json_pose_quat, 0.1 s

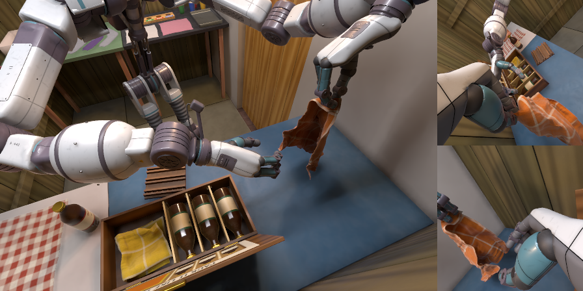R 740 -91 274, 3 85 -52, 100 -4 -1, 45, tips 21 25 153, 30 91 155, 6 91 154. L 802 58 392, 24 -11 -96, 46 89 1, 0, tips 19 -46 154, 31 -59 154, 6 -62 153. Base. Camera 898 -389 717, -47 40 -79, 70 71 -6
{"right": {"position": [0.740, -0.091, 0.274], "rotation": [0.341, -0.632, -0.601, -0.351], "gripper": 0.045, "thumb": [0.021, 0.025, 0.153], "index": [0.030, 0.091, 0.155], "middle": [0.006, 0.091, 0.154]}, "left": {"position": [0.802, 0.058, 0.392], "rotation": [0.131, 0.235, 0.963, -0.028], "gripper": 0.000, "thumb": [0.019, -0.046, 0.154], "index": [0.031, -0.059, 0.154], "middle": [0.006, -0.062, 0.153]}, "base": [0.000, 0.000, 0.000]}

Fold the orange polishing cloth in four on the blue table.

{"right": {"position": [0.740, -0.090, 0.273], "rotation": [0.342, -0.629, -0.604, -0.349], "thumb": [0.021, 0.026, 0.153], "index": [0.030, 0.090, 0.155], "middle": [0.006, 0.090, 0.154]}, "left": {"thumb": [0.025, -0.077, 0.140], "index": [0.028, -0.041, 0.145], "middle": [0.007, -0.053, 0.149]}}
